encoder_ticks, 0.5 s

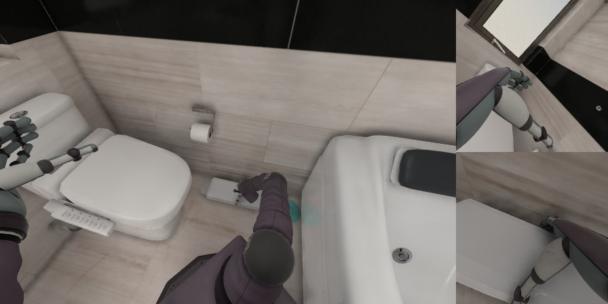R joints 63 94 24 59 -2 -21 -20, 512 -536 35, 27 21 -94, 60 -80 0, 114, tips 17 -49 120, 21 133 123, 4 133 123, -12 134 119, -31 134 100. L joints -41 -32 4 138 65 -28 1, 417 40 982, 58 -81 -4, -80 -57 -20, 114, tips 15 24 137, 21 -109 141, 4 -109 141, -13 -110 136, -28 -111 118. Torso joints 153. Head -39 46. Camera 33 -51 1198, 54 -43 -73, -63 -78 0
2764,3112,2324,2715,2027,1808,1818,114,17,-49,120,21,133,123,4,133,123,-12,134,119,-31,134,100,1580,1680,2089,3614,2790,1725,2058,114,15,24,137,21,-109,141,4,-109,141,-13,-110,136,-28,-111,118,153,1607,2577

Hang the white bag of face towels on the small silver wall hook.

2764,3139,2331,2681,2008,1813,1824,114,14,-48,120,21,133,123,4,133,123,-13,134,119,-31,133,101,1580,1681,2089,3613,2791,1725,2058,114,15,24,137,21,-109,141,4,-109,141,-13,-110,136,-28,-111,118,153,1607,2577
